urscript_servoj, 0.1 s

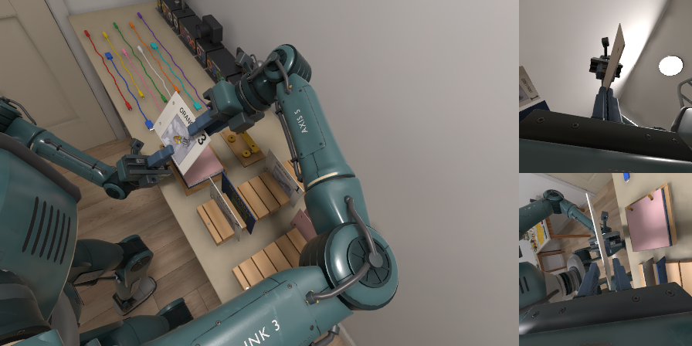R joints 84 16 -82 80 -54 88 -11, 389 49 253, -56 41 -72, 76 -10 -64, 26. L joints 4 39 -64 103 39 70 -138, 333 88 183, 57 -41 71, -76 7 64, 1. Torso joints 433. Base. Camera 209 -249 665, 43 31 -85, 74 -65 14
servoj([1.4596, 0.2746, -1.4228, 1.3914, -0.9453, 1.5276, -0.1961]) # right
rq_move(195) # right
servoj([0.0687, 0.6808, -1.1168, 1.7917, 0.6876, 1.2204, -2.4042]) # left
rq_move(253) # left
set_torso([0.433])
set_base([0.000, 0.000, 0.0000])

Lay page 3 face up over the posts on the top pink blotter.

servoj([1.4865, 0.2783, -1.4055, 1.3492, -0.9244, 1.5760, -0.2125]) # right
servoj([0.0386, 0.6935, -1.1173, 1.7930, 0.7086, 1.2165, -2.3952]) # left
rq_move(255) # left
